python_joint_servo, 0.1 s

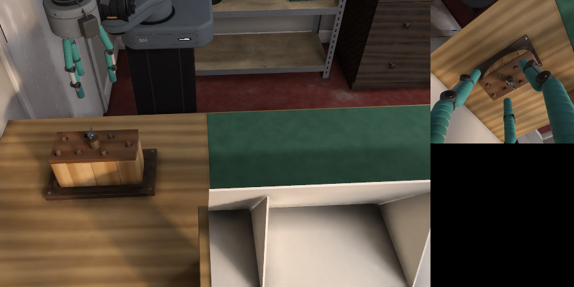R joints 34 -33 18 71 -35 110 -47, 547 -96 1114, 1 0 -100, -17 98 0, 80. Torso joints 731. Base. Camera 1332 154 1718, -69 3 -73, 4 100 -1
arm.servo_j([0.598, -0.572, 0.315, 1.242, -0.618, 1.922, -0.821])
arm.gripper.move(0.080)
torso.move(0.731)
base.move(0.000, 0.000, 0.000)

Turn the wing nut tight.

finish()
